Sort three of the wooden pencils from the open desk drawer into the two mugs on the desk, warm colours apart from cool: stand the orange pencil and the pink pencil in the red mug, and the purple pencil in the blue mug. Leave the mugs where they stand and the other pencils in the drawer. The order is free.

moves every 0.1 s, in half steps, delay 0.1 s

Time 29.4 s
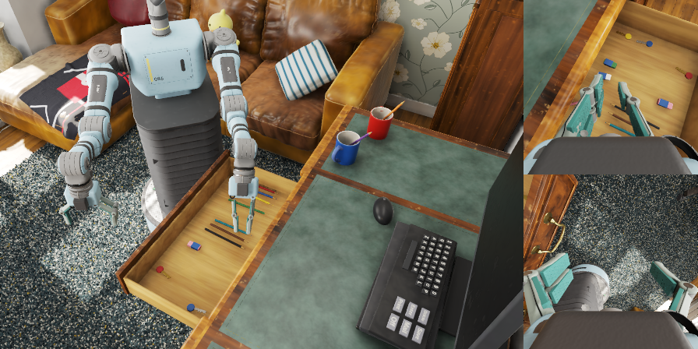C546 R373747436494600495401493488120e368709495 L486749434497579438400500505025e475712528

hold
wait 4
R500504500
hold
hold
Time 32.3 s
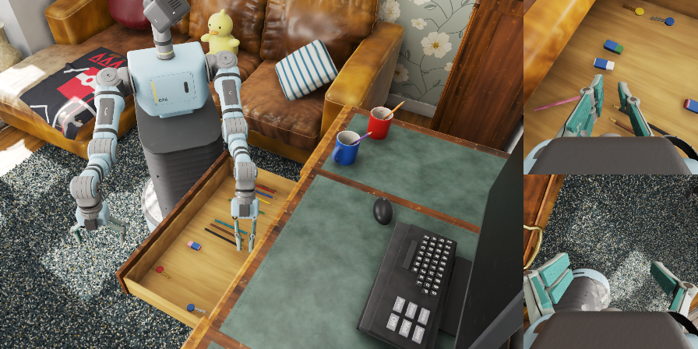C546 R373769436494600495401493488120e368732495 L489774433504576435400504498025e474738529

L536526487486478485500
L522522483490488489500
L509522485
L503516490
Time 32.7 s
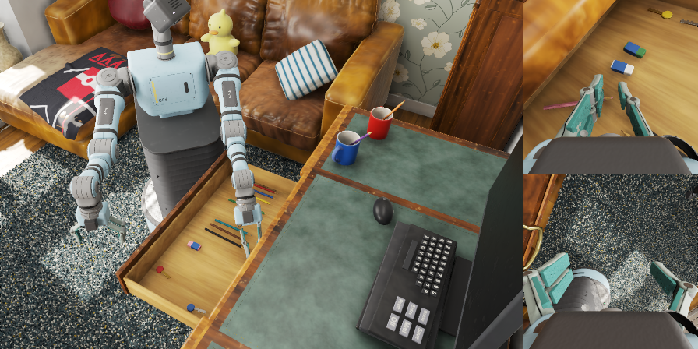C546 R373769436494600495401493488120e368732495 L494778430516571431401511488025e474737528

L501510494500498500500
L501508498
L500504500
hold
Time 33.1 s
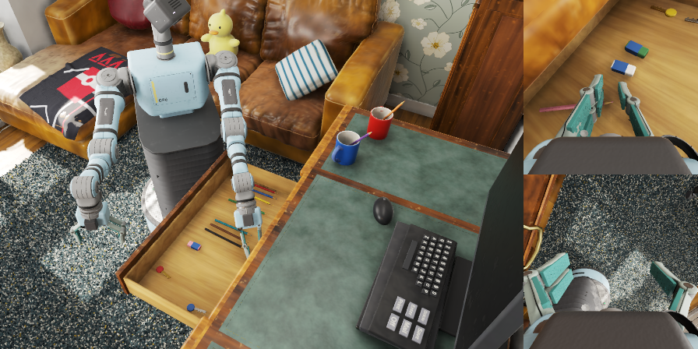C546 R373770436494600495401493488120e368732495 L494780429517571431401511487025e474735528

hold
L503502507503498502500
L508502514507494504500
L512502519509490505500
L514502520510488506500
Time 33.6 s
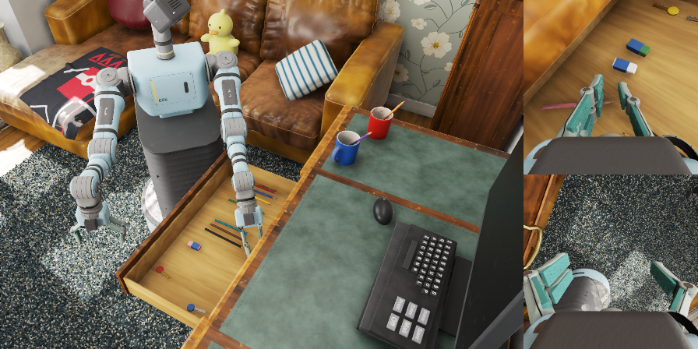C546 R373770436494600495401493488120e368732495 L495779431517573434402509485025e474737528

L514502520512486507500
L514502520514486508500
L511502521515486509500
L507502523514484511500
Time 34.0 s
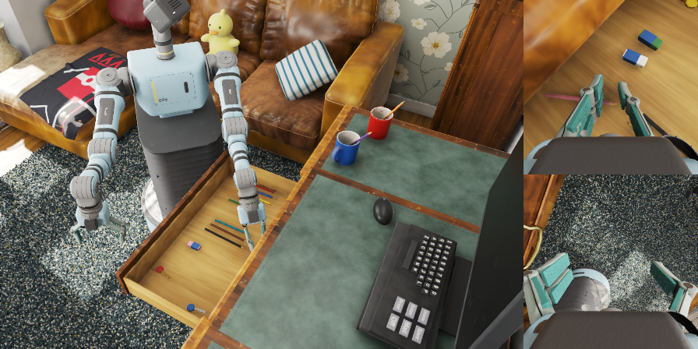C546 R373770436494600495401493488120e368732495 L498779435519580443403506476025e475732527

L505502526514484511500
L504502528513484510500
L504504533512486512500
L504504535510488511500
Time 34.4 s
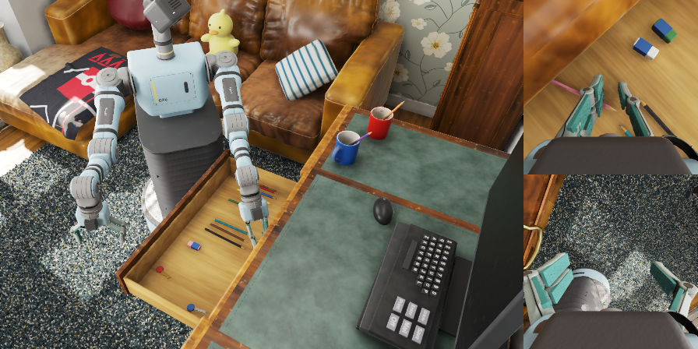C546 R373770436494600495401493488120e368732495 L499779441519586453406501465025e476733527

L507504535511488509500
L510504534509490508500
L515504530508492507500
L515500525506494506500
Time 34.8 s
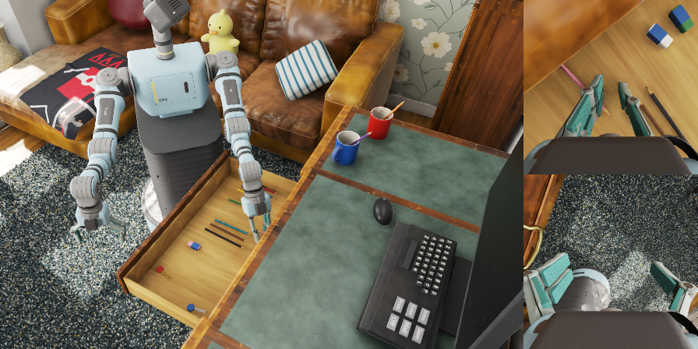C546 R373770436494600495401493488120e368732495 L501780448516590460410497457025e478738529

L508490519
L497482512502498501500
L497484512506490501500
L497490517511482502500
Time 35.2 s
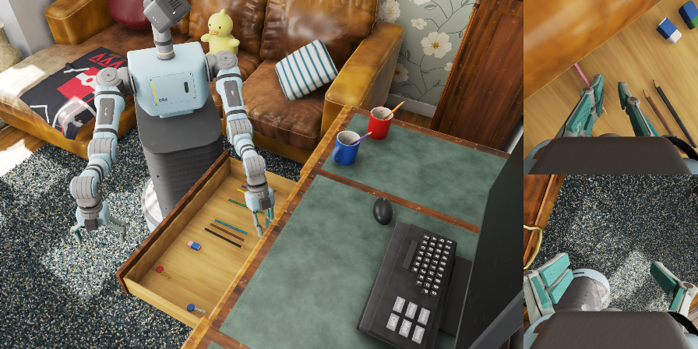C546 R373770436494600495401493488120e368732495 L502777452515592463411496454025e478739530

L499492518512480503500
L502492520512480503500
L501496522512478503500
L499498525512474503500
